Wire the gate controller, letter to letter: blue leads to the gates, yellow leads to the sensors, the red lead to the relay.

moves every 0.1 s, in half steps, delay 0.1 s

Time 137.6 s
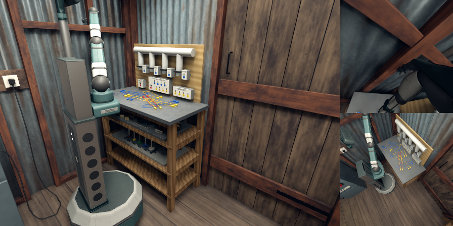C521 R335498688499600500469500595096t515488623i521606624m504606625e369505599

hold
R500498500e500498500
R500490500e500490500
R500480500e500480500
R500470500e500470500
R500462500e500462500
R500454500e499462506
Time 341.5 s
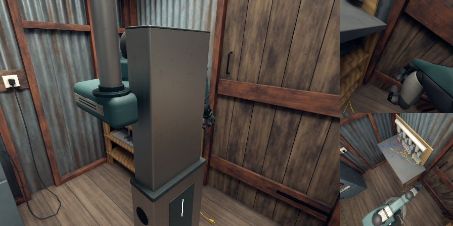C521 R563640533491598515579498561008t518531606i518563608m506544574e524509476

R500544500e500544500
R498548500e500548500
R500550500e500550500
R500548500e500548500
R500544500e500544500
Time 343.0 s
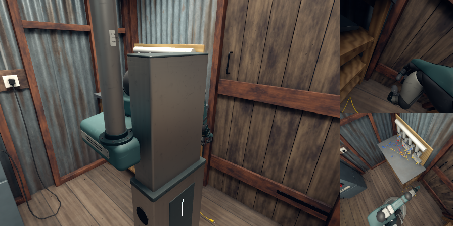C521 R563672533491598515579498561008t518531606i518563608m506544574e524541476

R500534500e500534500
R500538500e500538500
R500540500e500540500
R500540500e500540500
R500540500e500540500
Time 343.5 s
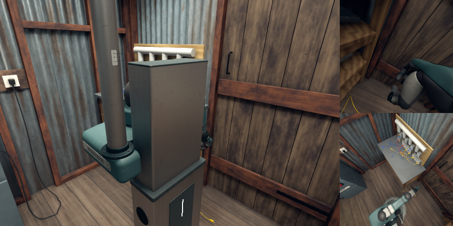C521 R563682533491598515579498561008t518531606i518563608m506544574e524551476

R500540500e500540500
R500540500e500540500
R500540500e500540500
R500538500e500540500
R500536500e500536500
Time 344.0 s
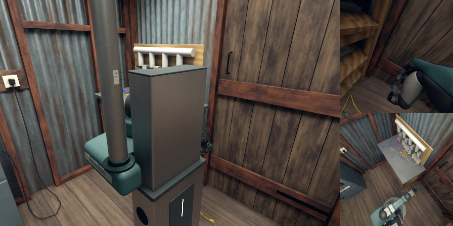C521 R563692533491598515579498561008t518531606i518563608m506544574e524562476

R500532500e500532500
R500532500e500530500
R500536500e500536500
R500538500e500538500
R500538500e500538500
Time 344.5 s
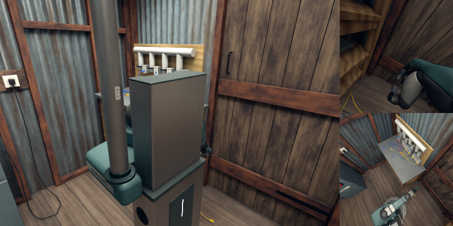C521 R563702533491598515579498561008t518531606i518563608m506544574e524571476

R500536500e500536500
R500538500e500538500
R500538500e500538500
R500538500e500538500
R500536500e500536500
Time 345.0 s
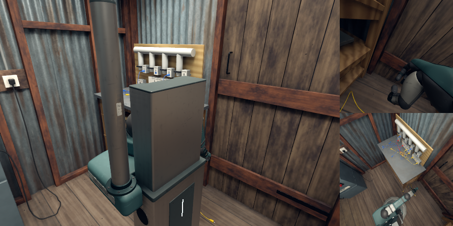C521 R563712533491598515579498561008t518531606i518563608m506544574e524581476

R500536500e500536500
R500536500e500536500
R500536500e500536500
R500536500e500536500
R500534500e500534500
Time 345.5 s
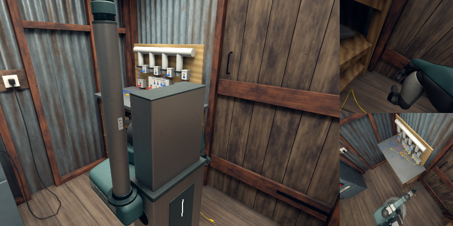C521 R563721533491598515579498561008t518531606i518563608m506544574e524591476

R500532500e500532500
R500530500e500530500
R498526498e502526502
R500520498e502518502
R500512500
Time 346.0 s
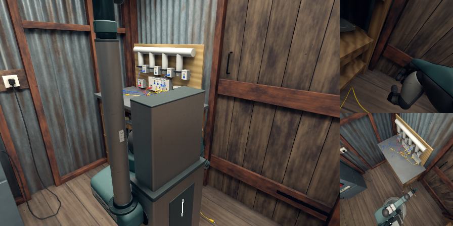C521 R563729533491598515579498561008t518531606i518563608m506544574e524598476

hold
hold
hold
hold
R500502500
R500506500e500506500
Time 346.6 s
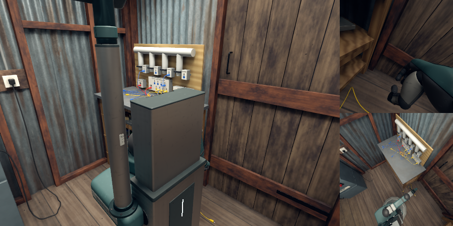C521 R563729533491598515579498561008t518531606i518563608m506544574e524599476

R500512500e500512500
R500518500e500518500
R500524500e500524500
R500532500e500532500
R500540500e500538500
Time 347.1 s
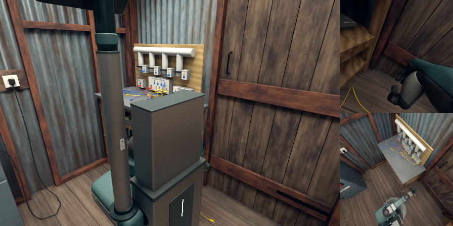C521 R563735533491598515579498561008t518531606i518563608m506544574e524604476

R500546500e500546500
R500550500e500550500
R500554500e500554500
R500550500e500550500
R500544500e500544500
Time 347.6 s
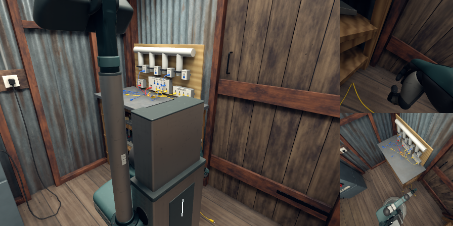C521 R563748533491598515579498561008t518531606i518563608m506544574e524618476

R500540500e500540500
R500542500e500542500
R500542500e500542500
R500540500e500540500
R500538500e500538500
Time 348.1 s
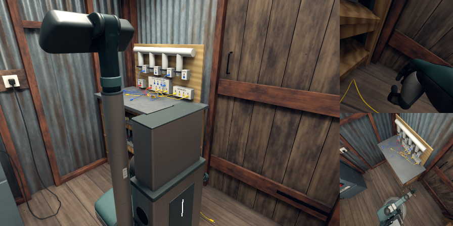C521 R563759533491598515579498561008t518531606i518563608m506544574e524629476

R500538500e500538500
R500540500e500540500
R500540500e500540500
R500540500e500540500
R500538500e500538500
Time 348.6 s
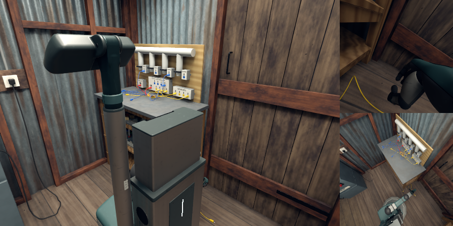C521 R563770533491598515579498561008t518531606i518563608m506544574e524639476

R500536500e500536500
R500536500e500536500
R500538500e500538500
R500536500e500536500
R500534500e500534500
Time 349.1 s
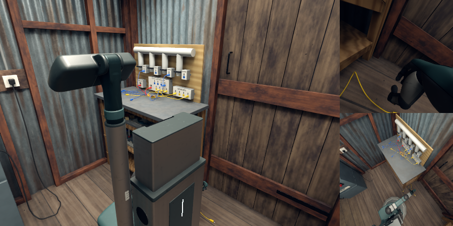C521 R563779533491598515579498561008t518531606i518563608m506544574e524647476

R500534500e500534500
R500536500e500536500
R500536500e500536500
R500536500e500536500
R500536500e500538500
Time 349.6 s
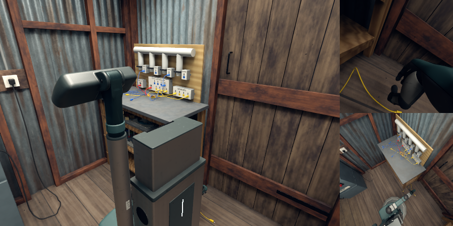C521 R563789533491598515579498561008t518531606i518563608m506544574e524658476

R500530500e502532502
R500534500e500534500
R500538500e500540500
R500538500e500538500
R500534500e500534500
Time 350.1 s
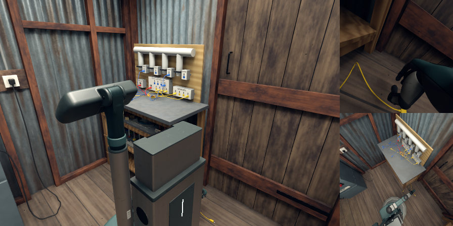C521 R563798533491598515579498561008t518531606i518563608m506544574e524668476

R500536500e500536500
R500536500e500536500
R500534500e500534500
R500532500e500532500
R500534500e500534500
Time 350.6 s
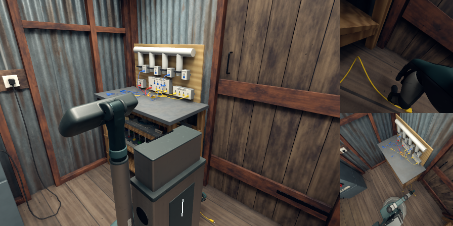C521 R563807533491598515579498561008t518531606i518563608m506544574e524675476

R500534500e500534500
R500532500e500532500
R500530500e500530500
R500528500e502530502
R500524500e502522502
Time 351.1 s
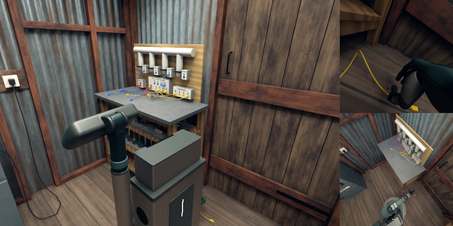C521 R563816533491598515579498561008t518531606i518563608m506544574e524685476

R500516500e500516500
hold
R500502500
hold
hold
hold
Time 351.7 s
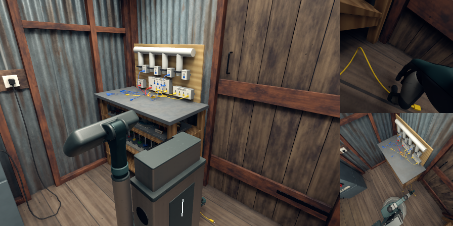C521 R563818533491598515579498561008t518531606i518563608m506544574e524687476

R494504509502502500500
R486510520505504503500
R477516532509506506500
R473520541511506508500
R476524538509506506500
R483528525507504504500
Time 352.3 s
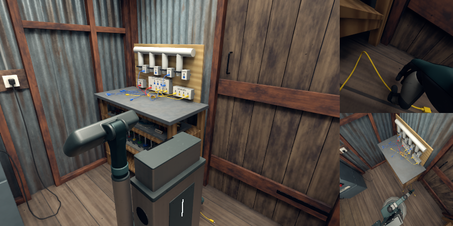C521 R558822540487597521582498558008t518531606i518563608m506544574e520694479

R489530512504502503500
R497530505
R500526502
R500518500
R500508500
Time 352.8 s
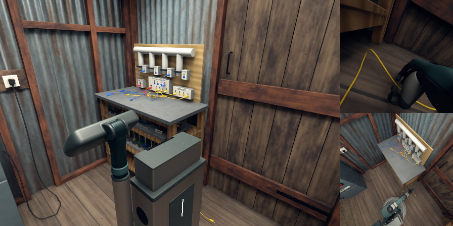C521 R556829543486596523582498557008t518531606i518563608m506544574e518702478

hold
hold
hold
Rt500505500i501495500
hold
Ri501495500
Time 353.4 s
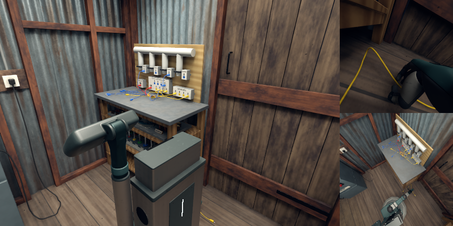C521 R556829543486596524582498557002t518534606i518560608m506544574e518702478

Ri500495500
Rt500501500i500495500
Rt500496500i500495500
Rt500496500i501495499
Ri501495499
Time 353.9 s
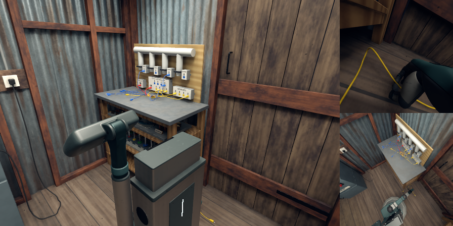C521 R556829543486596524582498557000t518533606i519553608m506544574e518702478

Ri501495499
Ri500498500
Rt500503499i500499499m500500499
Rt500505499i500498499m500500497
hold
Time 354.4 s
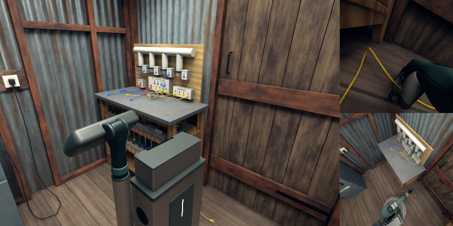C521 R556829543486596524582498557000t518534606i519550607m506544573e518702478

Ri500497499m500500497
Rt500504499m500500497
Ri501497498m500500497
Rm500500497
hold
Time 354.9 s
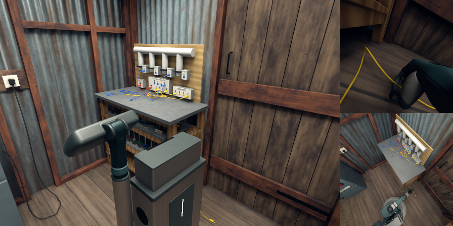C521 R556829543486596524582498557000t518535607i520550608m506544568e518702478

Rm500500498
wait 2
R500496498
R500490498
R499482496498498498500
R497474493496496497500
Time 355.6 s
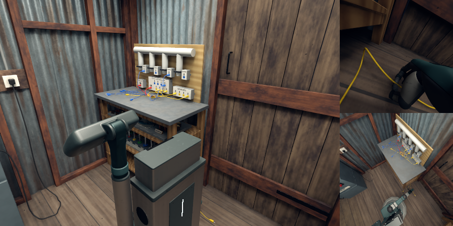C521 R556828542486596524582498557000t518535607i520550608m506544566e518700479

R500464492496496497500
R498458489496494497500
R497450487495494497500
R493442484495494497500
R492432480495494497500
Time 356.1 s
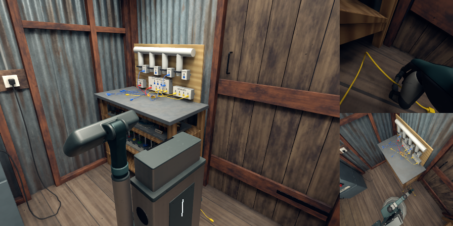C521 R556817539488597520580498561000t518535607i520550608m506544566e520685479

R489424475495494497500
R487418473495494497500
R486414471495492497500
R484412468495492497500
R484412468495492497500
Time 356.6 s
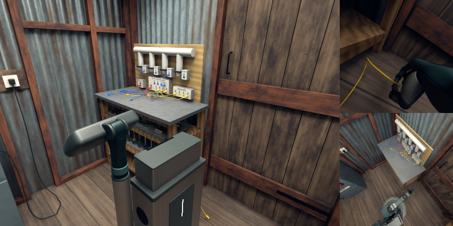C521 R553796532491599515576497565000t518535607i520550608m506544566e518661476

R486410469495494497500
R486410469495494497500
R484412466495492497500
R486412469495492497500
R488412471495494497500
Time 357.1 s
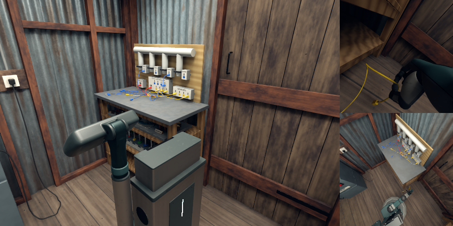C521 R549773523494599510571497570000t518535607i520550608m506544566e512638467

R489416473495494497500
R495418476495494497500
R498422479495494497500
R498424479495496497500
R500426480496496497500
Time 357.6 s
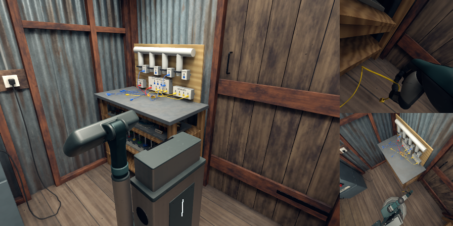C521 R547751516498600505568498574000t518535607i520550608m506544566e504621454

R502424482497496495500
R502424482497494495500
R502426482495496497500
R502426482495496497500
R501426484496496497500
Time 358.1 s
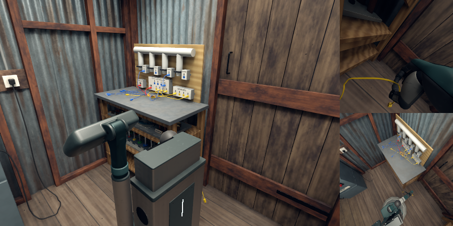C521 R548731511501600502565498576000t518535607i520550608m506544566e495610441

R503428484496498497500
R505434485
R507436487498500498500
R508440489
R508440489498502500500
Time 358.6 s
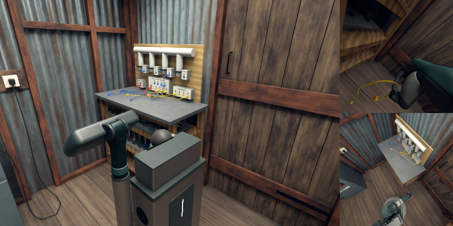C521 R549713507504600501563497577000t518535607i520550608m506544566e486604430

R510442492
R510442492500504500500
R508440491
R507436493
R507434495500502500500
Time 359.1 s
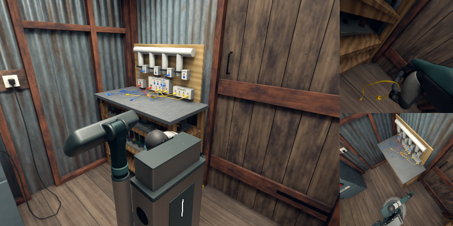C521 R551697505504600500565498576000t518535607i520550608m506544566e481602423

R505430495
R503426496
R502424498
R502424498
R502422498
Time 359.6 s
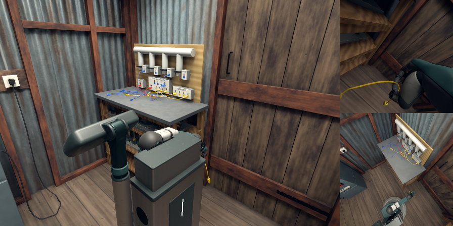C521 R552678504504600500566497575000t518535607i520550608m506544566e476601418

R502424498
R502428498
R502440498500502502500
R500450498
R500466500500500500500
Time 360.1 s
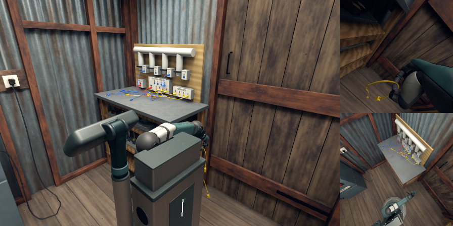C521 R553660504503600500567498575000t518535607i520550608m506544566e474600415

R500478500
R502488500
R500496500
hold
hold
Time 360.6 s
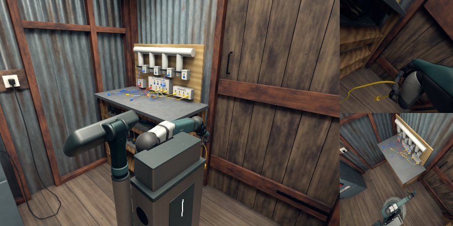C521 R553656504503600500566498575000t518535607i520550608m506544566e473600415

hold
hold
hold
hold
hold
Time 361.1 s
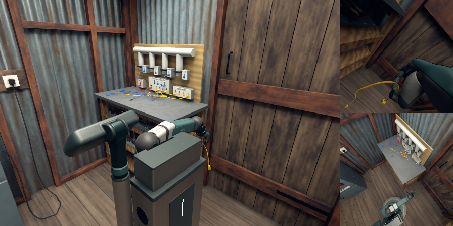C521 R553656504503600500566498575000t518535607i520550608m506544566e473600415

hold
hold
hold
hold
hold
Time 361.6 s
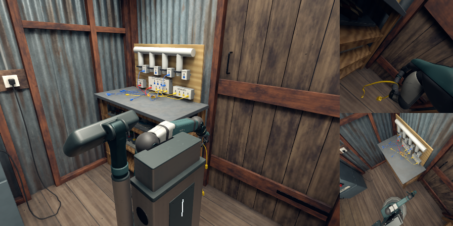C521 R553656504503600500566498575000t518535607i520550608m506544566e473600415

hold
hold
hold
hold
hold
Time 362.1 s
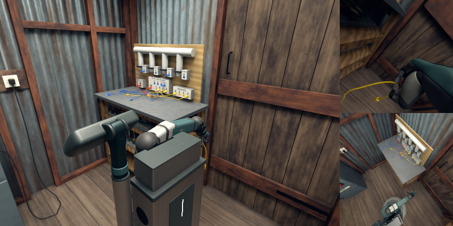C521 R553656504503600500566498575000t518535607i520550608m506544566e473600415

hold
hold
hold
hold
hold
